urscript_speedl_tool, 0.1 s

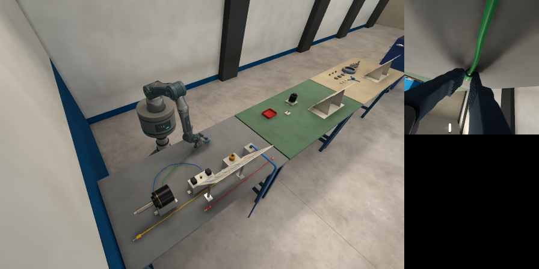R 61 1175 1076, 59 63 50, -66 1 75, 15. Base. Camera 1196, 1 72 70, 100 -2 0

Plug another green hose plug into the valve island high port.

speedl(in_tool([-0.051, -0.033, -0.156, 0.47, -0.04, 0.28]), a=5)
rq_move(255)
set_base([0.000, 0.000, 0.00])
